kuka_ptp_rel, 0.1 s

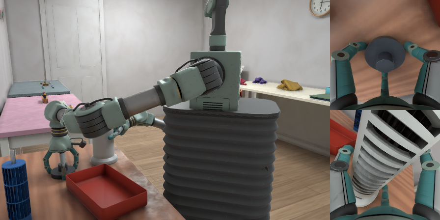R joints 20 15 -32 106 -128 46 -138, 515 65 862, 46 87 -14, 88 -47 0, 142, tips 0 -82 146, 71 42 146, -71 42 147. L joints 67 32 -74 72 -143 105 135, 584 243 755, 0 0 -100, -66 75 0, 92, tips 0 56 146, 47 -27 147, -45 -27 146. Torso joints 314. Base. Camera -80 1092 1224, 27 -94 -22, -96 -28 0

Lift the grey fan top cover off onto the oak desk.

L: PTP_REL {A1 0.60, A2 0.28, A3 -0.11, A4 0.65, A5 0.10, A6 0.72, A7 0.03}
L: GRIP(108.5)
L: SET_middle({middle_x -1.0, middle_y -0.6, middle_z 0.1})
